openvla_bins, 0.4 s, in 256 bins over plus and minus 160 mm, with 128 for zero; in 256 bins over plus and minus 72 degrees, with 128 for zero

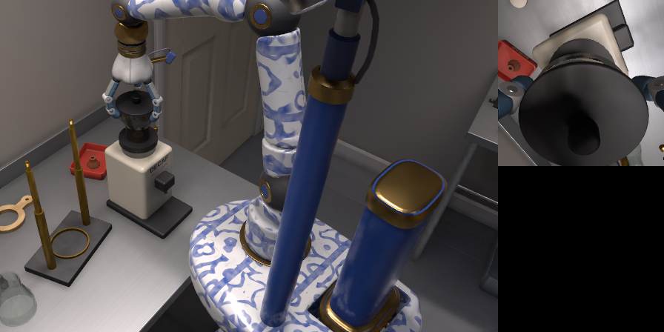R -267 -137 1213, -11 73 67, 3 68 -73, 84, tips 0 -52 147, 46 27 147, -38 24 146. Base. Camera 1073, 11 -74 -67

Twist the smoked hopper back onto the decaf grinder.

129 129 129 119 186 183 125 128 128 128 128 128 128 128 128 128 128 128 128
